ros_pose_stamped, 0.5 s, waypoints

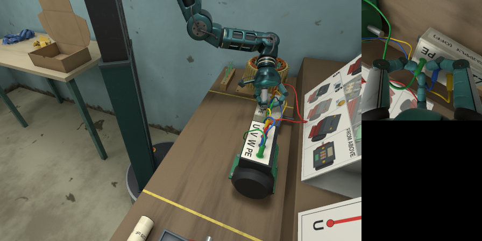R 433 -240 859, 14 -37 -92, 66 72 -19, 20, tips 0 -19 136, 16 9 137, -16 9 136. Base. Camera 14 -813 1355, 9 75 -65, 99 -16 -5
pose: {position: {x: 0.4325, y: -0.2399, z: 0.8591}, orientation: {x: 0.338, y: 0.919, z: -0.154, w: 0.135}}
gripper: {position: 0.0201}
thumb: {thumb_x: 0.0000, thumb_y: -0.0189, thumb_z: 0.1363}
index: {index_x: 0.0158, index_y: 0.0091, index_z: 0.1367}
middle: {middle_x: -0.0156, middle_y: 0.0090, middle_z: 0.1360}
base: {forward: 0.0000, left: 0.0000, turn_left: 0.000}

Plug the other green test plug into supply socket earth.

pose: {position: {x: 0.4322, y: -0.2433, z: 0.8588}, orientation: {x: 0.339, y: 0.938, z: -0.054, w: 0.047}}
gripper: {position: 0.0206}
thumb: {thumb_x: 0.0000, thumb_y: -0.0183, thumb_z: 0.1368}
index: {index_x: 0.0154, index_y: 0.0088, index_z: 0.1366}
middle: {middle_x: -0.0172, middle_y: 0.0099, middle_z: 0.1362}
